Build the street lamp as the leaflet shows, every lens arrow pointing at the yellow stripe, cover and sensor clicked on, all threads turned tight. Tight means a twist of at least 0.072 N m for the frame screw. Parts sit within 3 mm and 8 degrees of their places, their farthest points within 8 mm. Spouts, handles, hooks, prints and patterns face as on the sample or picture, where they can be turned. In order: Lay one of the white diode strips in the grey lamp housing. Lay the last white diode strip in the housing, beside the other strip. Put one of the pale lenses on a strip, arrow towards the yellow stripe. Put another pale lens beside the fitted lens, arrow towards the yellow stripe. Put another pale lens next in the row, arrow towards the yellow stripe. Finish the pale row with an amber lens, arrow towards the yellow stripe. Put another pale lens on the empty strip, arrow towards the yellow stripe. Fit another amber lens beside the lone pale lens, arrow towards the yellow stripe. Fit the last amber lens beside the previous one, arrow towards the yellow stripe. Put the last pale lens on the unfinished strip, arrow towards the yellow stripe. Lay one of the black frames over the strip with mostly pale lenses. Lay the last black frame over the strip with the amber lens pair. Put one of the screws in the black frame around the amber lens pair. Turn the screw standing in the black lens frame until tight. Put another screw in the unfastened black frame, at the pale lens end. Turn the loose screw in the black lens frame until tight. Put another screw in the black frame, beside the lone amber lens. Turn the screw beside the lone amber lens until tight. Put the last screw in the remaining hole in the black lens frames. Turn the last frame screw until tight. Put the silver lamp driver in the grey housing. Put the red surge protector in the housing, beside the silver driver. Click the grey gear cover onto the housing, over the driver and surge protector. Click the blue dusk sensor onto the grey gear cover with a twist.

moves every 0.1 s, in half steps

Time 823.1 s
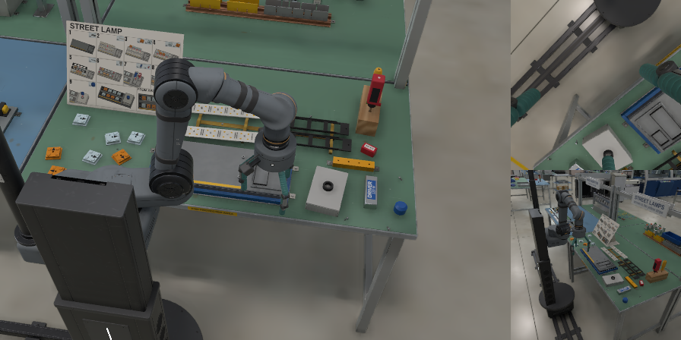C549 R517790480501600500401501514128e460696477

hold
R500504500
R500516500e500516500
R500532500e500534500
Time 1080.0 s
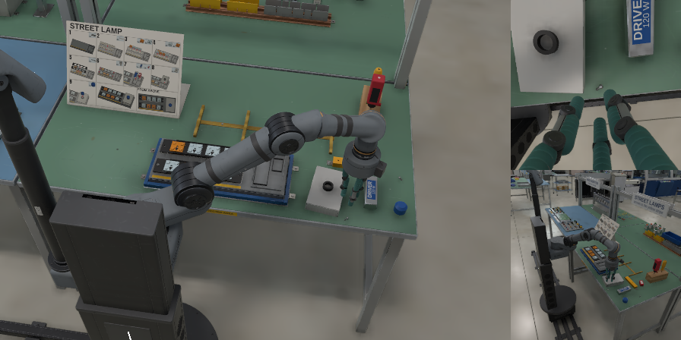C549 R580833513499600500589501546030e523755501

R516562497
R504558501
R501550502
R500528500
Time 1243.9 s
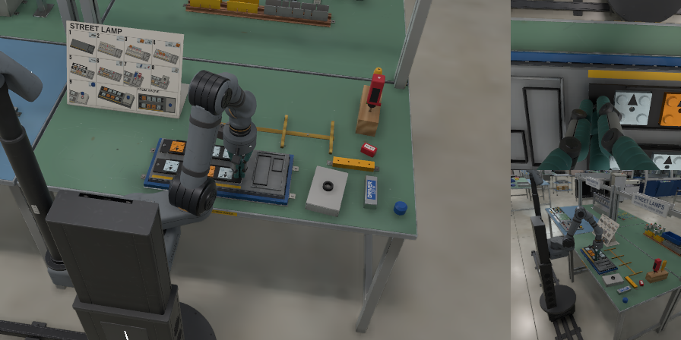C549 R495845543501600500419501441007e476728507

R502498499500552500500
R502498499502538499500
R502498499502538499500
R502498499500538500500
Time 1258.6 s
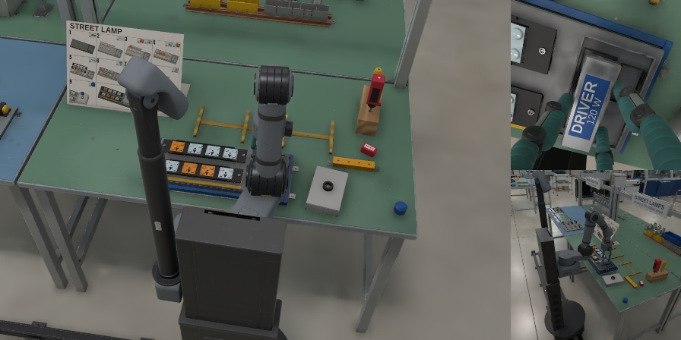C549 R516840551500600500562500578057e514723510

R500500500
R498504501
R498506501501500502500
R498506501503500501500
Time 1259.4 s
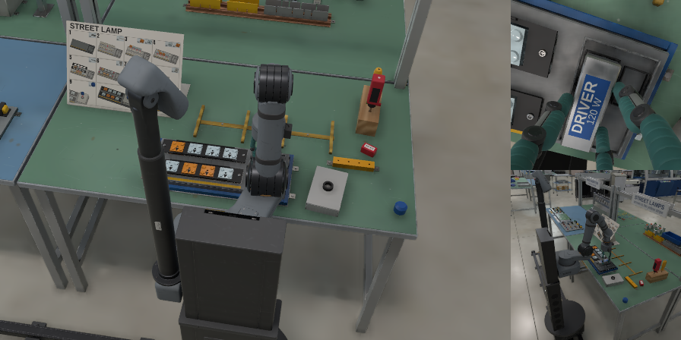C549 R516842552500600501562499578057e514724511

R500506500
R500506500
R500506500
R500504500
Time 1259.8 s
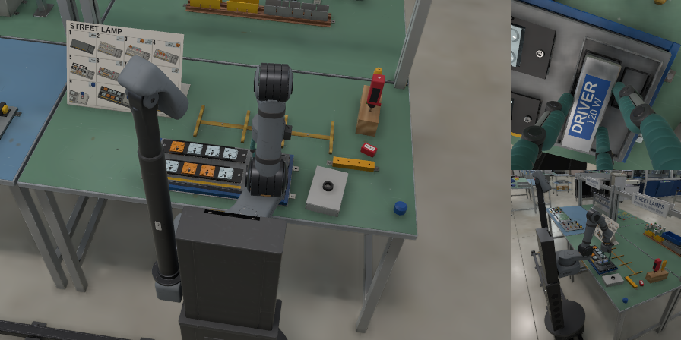C549 R516844552500600501562499578057e514724513

hold
hold
R500500500500498500514
hold
hold
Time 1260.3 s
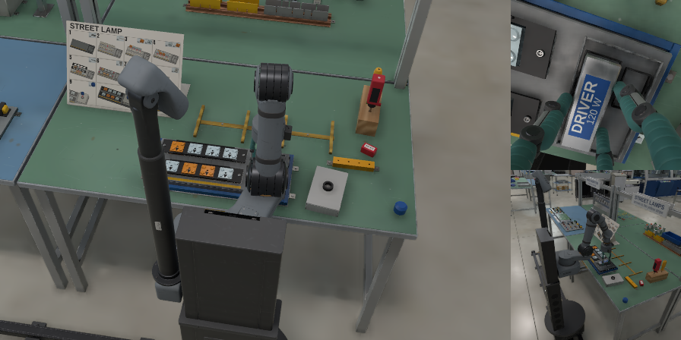C549 R516844552500600502562499579063e514724513

hold
hold
hold
R500488500
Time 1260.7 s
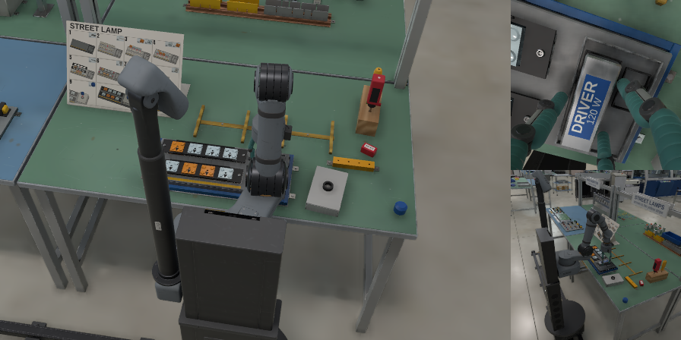C549 R516844552500600501561499579071e514724513

R502466499
R518452505502500499500
R549454516503500497500
R578468528507500496500
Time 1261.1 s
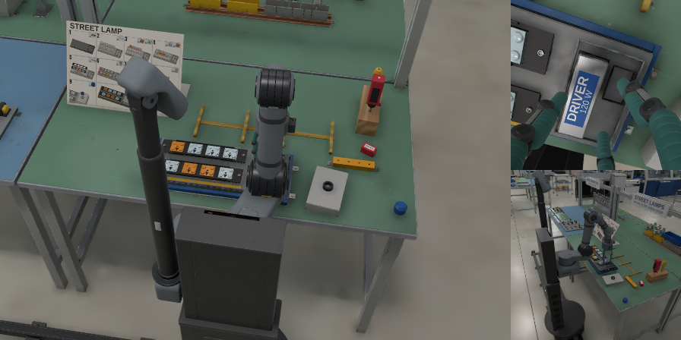C549 R520835553501600503561497579071e516723506

R597486537508498493500
R604498537508498493500
R606502538510498493500
R606500538510498491500
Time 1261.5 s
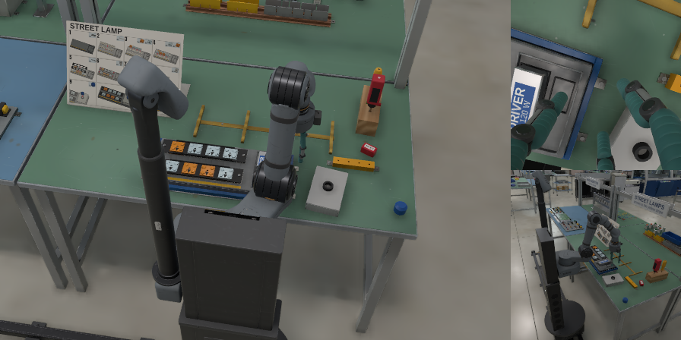C549 R542833561505599510560489579071e525724509

R606500538510498491500
R606500538512498490500
R606500538512498490500
R606498538512498492500
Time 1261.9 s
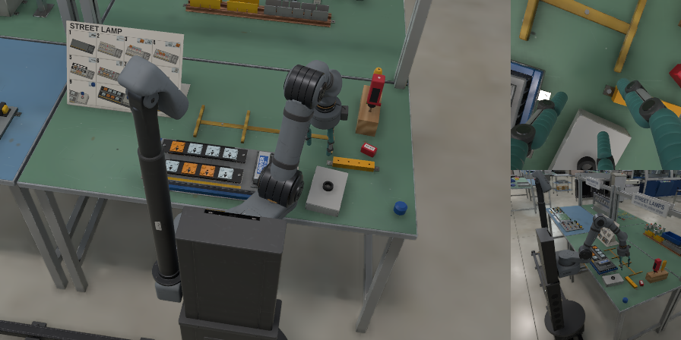C549 R565833569511598517558480579071e535727514

R605500541512498492500
R605500541512498490500
R605500541510498491500
R604500539510498491500
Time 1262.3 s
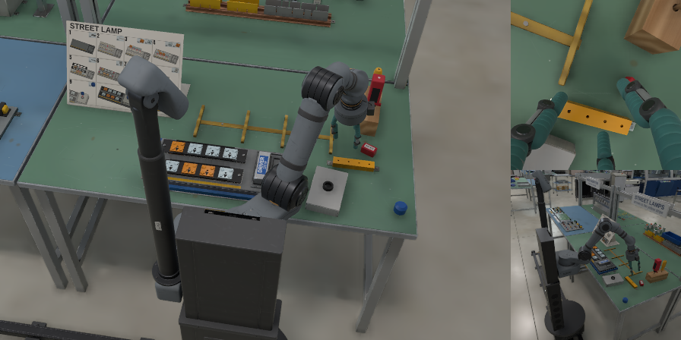C549 R588833578516596524555472578071e547733519

R604504539512498490500
R590518533512498492500
R565536526508498493500
R538548515
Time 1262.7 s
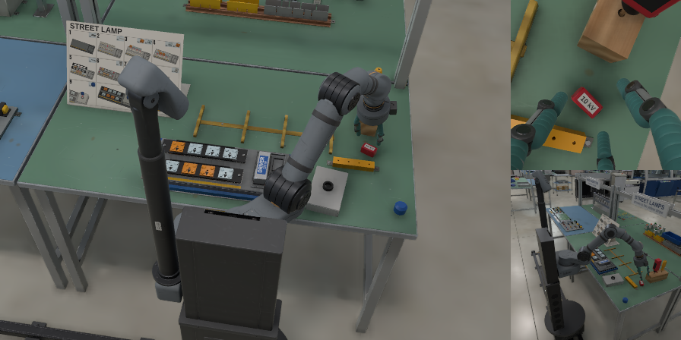C549 R607837584520593530552464577071e559741523

R516550510503500497500
R503540503
hold
hold
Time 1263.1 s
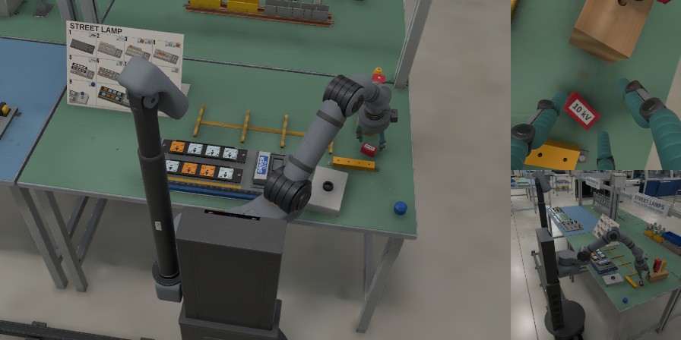C549 R610845586521593531552463577071e562744525

hold
hold
hold
R499514503
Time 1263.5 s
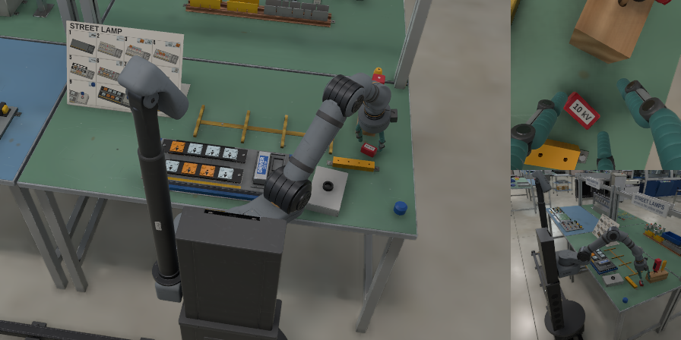C549 R609845586521593531552462577071e561744525

R499526503500502500500
R501530502
R500526500500500500482
R500516500
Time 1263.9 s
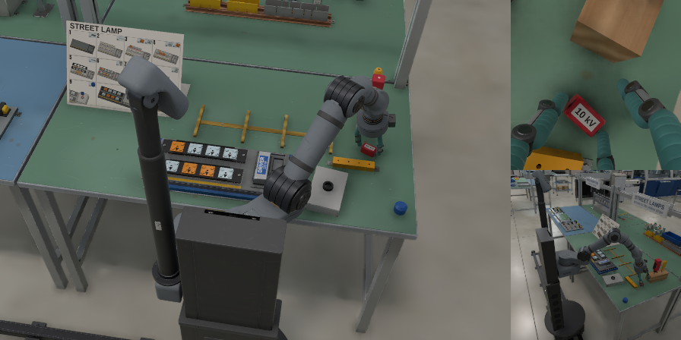C549 R609851586521593531552463577067e563747527

R500506500
hold
hold
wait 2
R500500500500500500505
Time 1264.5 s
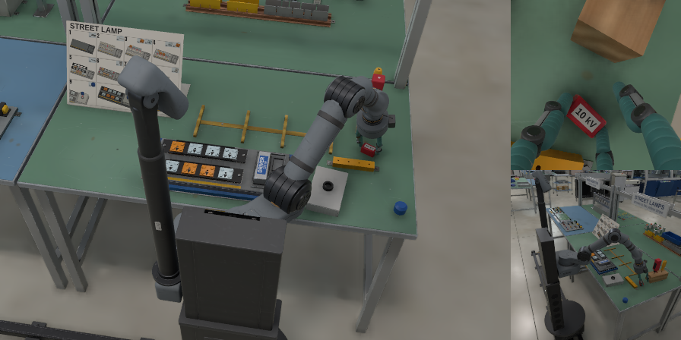C549 R609852586521593531552463577058e563747527

R500496500e502500493
R500478500e498490486
R499452498
R497430499500498500500
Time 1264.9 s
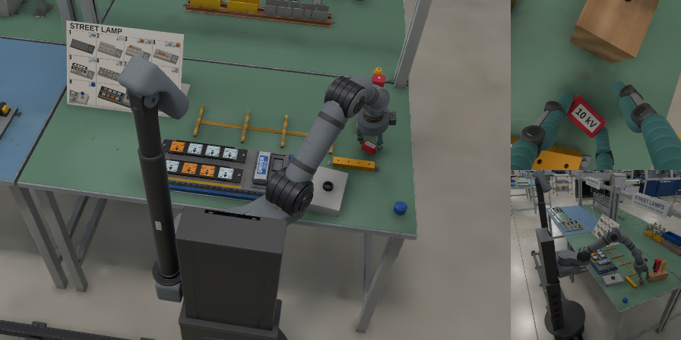C549 R609847586521593531552462577058e562745525

R491420497497494499500
R467426489494478500500
R440440481487462500500
R414466472484446501500
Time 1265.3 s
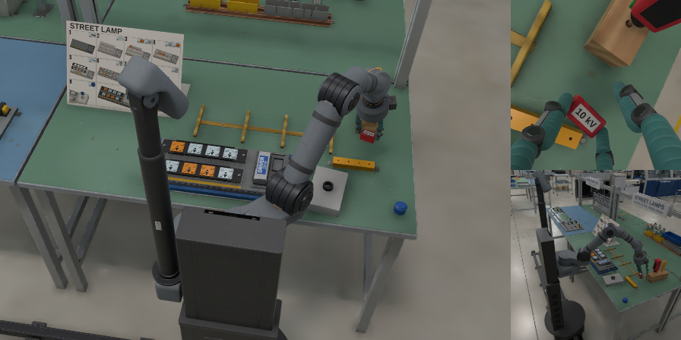C549 R602831583518594530539466585058e556737519

R398490469482434503500
R394500468483428505500
R395502465485428507500
R393502464488428508500
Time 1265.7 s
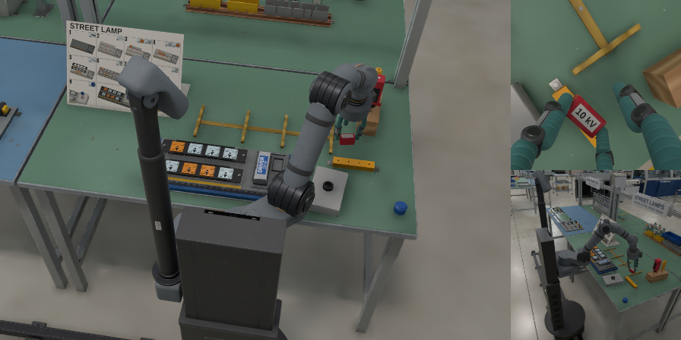C549 R583829578505597524498476597058e550732514

R393502464492426509500
R393502466495426510500
R393502466497428511500
R393502464499428511500
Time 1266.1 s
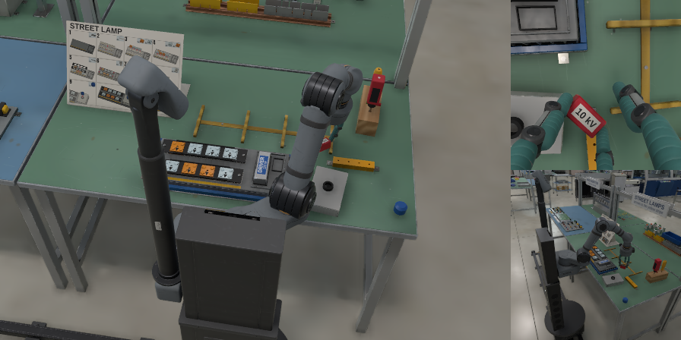C549 R558829569487598517444479580058e544729510

R393500464502426512500
R393500464507426515500
R395504465509430516500
R405514469509438516500
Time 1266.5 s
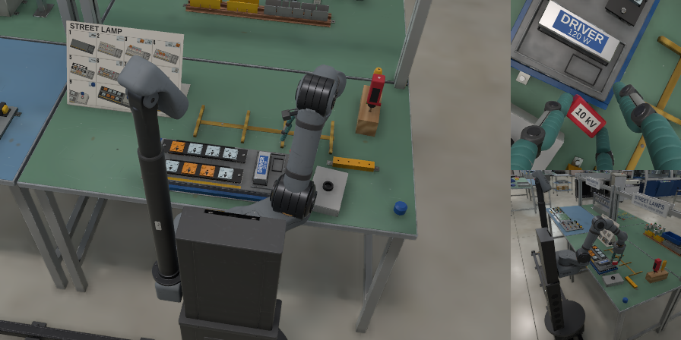C549 R535830562472595510413470539058e540728507

R421524474509448514500e498510507
R449536484505466511500
R479542492504484505500
R493530498
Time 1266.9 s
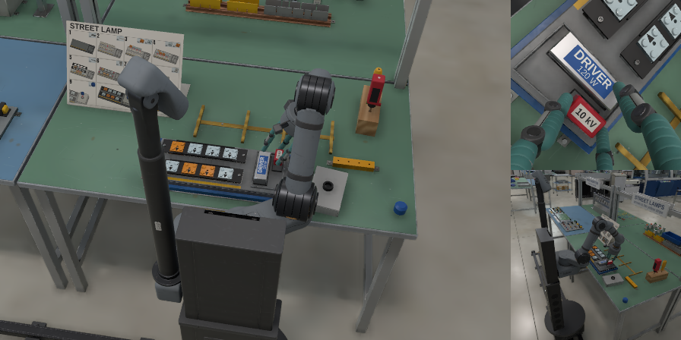C549 R523837558463593505408463514058e540730510

R497510499
R499500498500500500500
hold
hold
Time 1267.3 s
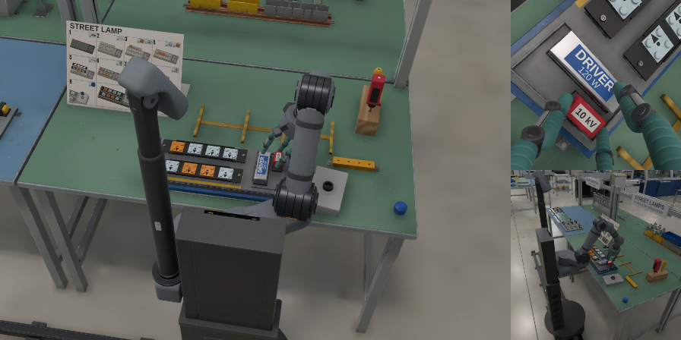C549 R523838558463593505408463513058e540730511

hold
hold
hold
R500504500
R500506500501500497500
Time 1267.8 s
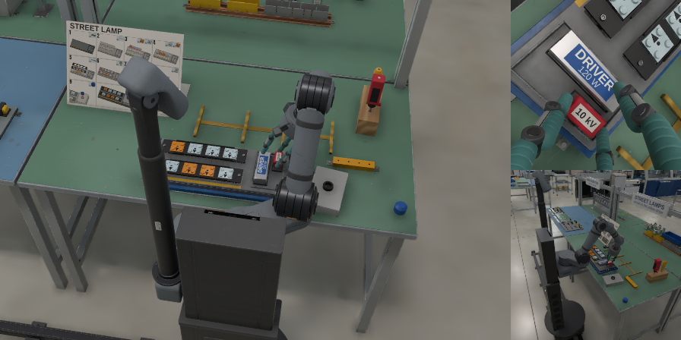C549 R523838558463593505408463513058e540730511

R500508500
R499506498
R500506500
R500506500
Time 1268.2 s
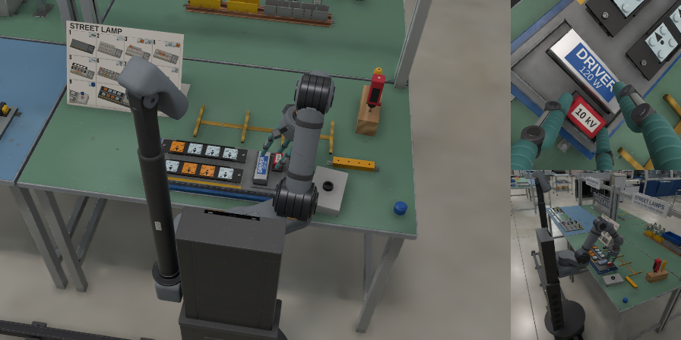C549 R523840558464593506408464513058e540731511

R500506500
R500506500
R500508500
R500508500
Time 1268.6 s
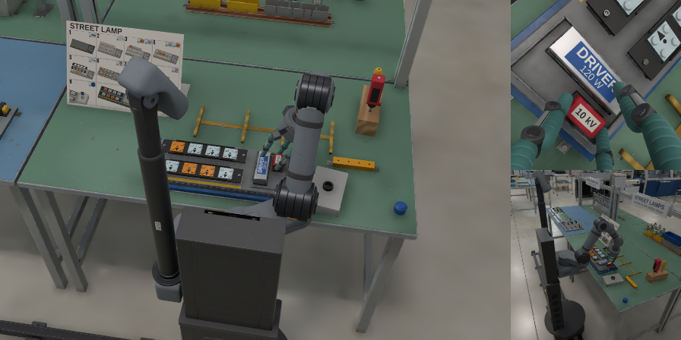C549 R523841558464593506408464513058e540731512

hold
R500502500
hold
hold
R500502500500500500513
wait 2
